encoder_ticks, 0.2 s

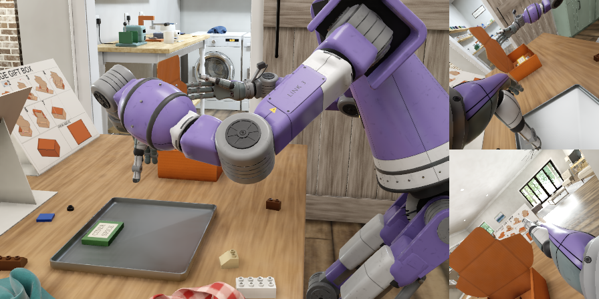R joints 10 41 25 100 117 -44 8, 475 -344 952, 38 90 -20, 93 -37 6, 29, tips 56 104 74, 27 143 96, 4 153 102, -18 145 97. L joints 68 41 -30 91 86 -90 -58, 499 183 889, -1 -2 -100, -4 100 -2, 96, tips 15 13 123, 21 -106 124, 4 -107 125, -13 -107 122. Torso joints 416. Base. Camera 129 1193 1248, 18 -94 -29, -98 -19 1
2162,2520,2332,3189,3374,1552,2142,29,56,104,74,27,143,96,4,153,102,-18,145,97,2818,2509,1706,3079,3030,1027,1393,96,15,13,123,21,-106,124,4,-107,125,-13,-107,122,416,0,0,2048

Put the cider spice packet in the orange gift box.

2162,2520,2331,3189,3375,1551,2142,29,56,104,74,27,143,96,4,153,102,-18,145,97,2843,2531,1720,2980,3051,995,1294,96,15,13,123,21,-107,125,4,-106,125,-13,-107,122,416,0,0,2048
